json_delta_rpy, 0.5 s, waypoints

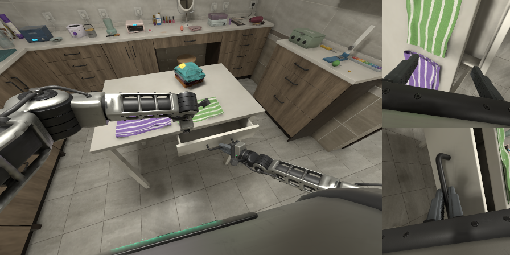R 402 -239 762, 75 46 -48, 51 4 86, 10. L 490 -55 917, 50 3 -87, -87 -5 -50, 99. Base. Head -12 52. Camera 115 -16 1345, 60 -13 -79, -21 -98 0

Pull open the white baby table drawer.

{"right": {"position": {"x": -105.2, "y": -7.4, "z": 2.0}, "rotation": {"roll": 0.5, "pitch": 0.0, "yaw": 0.5}, "grip": 0.00}, "left": {"position": {"x": -1.0, "y": 0.0, "z": 0.8}, "rotation": {"roll": 0.0, "pitch": -0.1, "yaw": 0.0}}, "head": {"pan": 0.1, "tilt": 0.1}}
